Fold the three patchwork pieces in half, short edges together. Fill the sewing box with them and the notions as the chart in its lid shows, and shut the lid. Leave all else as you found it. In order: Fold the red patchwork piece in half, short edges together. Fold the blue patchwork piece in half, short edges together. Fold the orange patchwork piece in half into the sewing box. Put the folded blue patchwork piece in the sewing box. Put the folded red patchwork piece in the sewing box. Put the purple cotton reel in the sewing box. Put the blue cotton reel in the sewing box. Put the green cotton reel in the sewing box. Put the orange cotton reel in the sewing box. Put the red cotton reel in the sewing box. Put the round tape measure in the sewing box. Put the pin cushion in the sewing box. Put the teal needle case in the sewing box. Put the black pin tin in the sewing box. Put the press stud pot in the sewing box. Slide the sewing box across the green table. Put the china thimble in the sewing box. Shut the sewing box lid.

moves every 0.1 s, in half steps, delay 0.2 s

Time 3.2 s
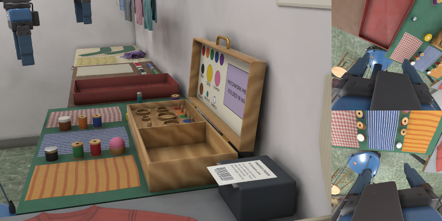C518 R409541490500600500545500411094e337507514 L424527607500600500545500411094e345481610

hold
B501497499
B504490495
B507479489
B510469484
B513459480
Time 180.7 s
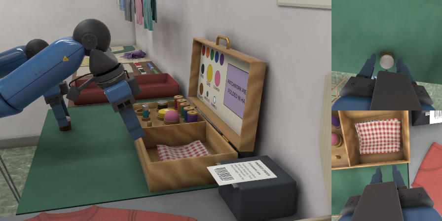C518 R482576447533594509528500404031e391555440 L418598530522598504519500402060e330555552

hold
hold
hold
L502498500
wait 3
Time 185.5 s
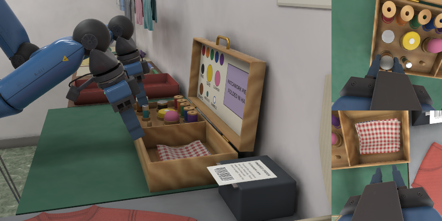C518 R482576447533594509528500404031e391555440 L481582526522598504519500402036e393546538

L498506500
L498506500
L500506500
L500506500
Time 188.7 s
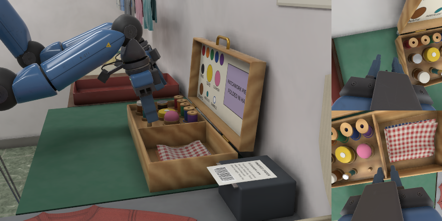C518 R490580481521598504520500402023e407549453 L499580559549586489477500403034e394545554

R500526500 L554530509495520485500
R500528500 L550530506496518487500
R498528500 L545530503496516490500
R500516500 L527518502497510494500
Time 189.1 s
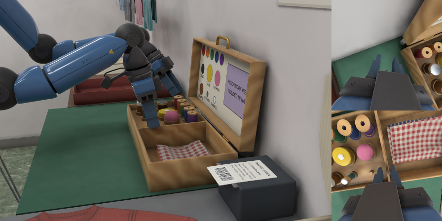C518 R490586483521598504520500402023e406549453 L512587563557579477462500408034e402539559

hold
hold
hold
L500500498
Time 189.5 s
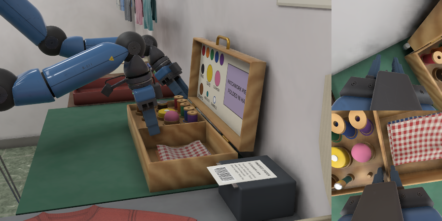C518 R490589483521598504520500402023e405549453 L517590564558576472456500410034e406536561

R500500500
R500500500500500500477
hold
hold
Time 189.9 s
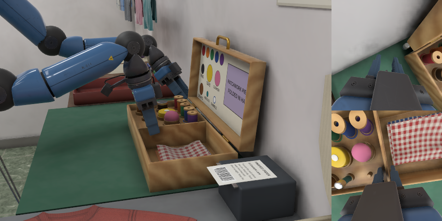C518 R490589483521598504520500402023e405549453 L517591564558576472456500410034e406536560

hold
hold
hold
hold
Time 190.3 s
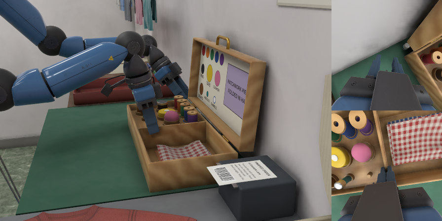C518 R490589483521598504520500402006e405549453 L517591564558577472456500410034e406536560

hold
R496500501
R494500499
R492500499
R490500500
R488500498
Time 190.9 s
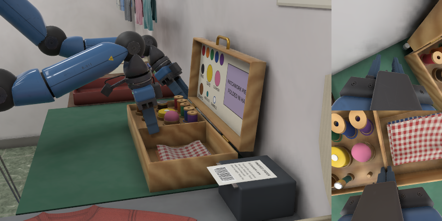C518 R490589483521598504520500402006e405549453 L517591564558577472456500410034e406536560

R486500498
R486500498
hold
hold
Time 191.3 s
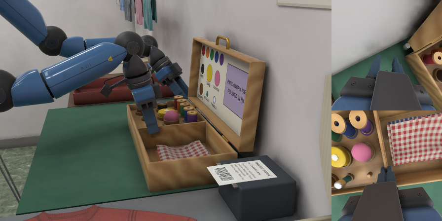C518 R490589483521598504520500402006e404550453 L517591564558577472456500410034e406536560

hold
R483500497
R475500496
R471500495
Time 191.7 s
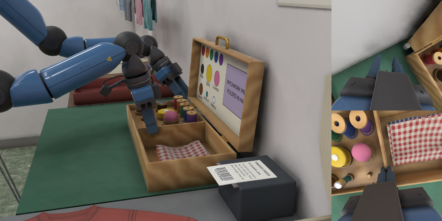C518 R489589482522598504520500402006e403550453 L517591564558577472456500410034e406536560

R469500495
R468500493498496502500
R466500493
R464500494
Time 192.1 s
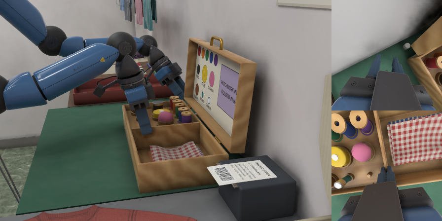C518 R484589481522598504519500402006e399552451 L517591564558577472456500410034e406536560

R463500494
R464500494
R464500494
R466500493499494504500
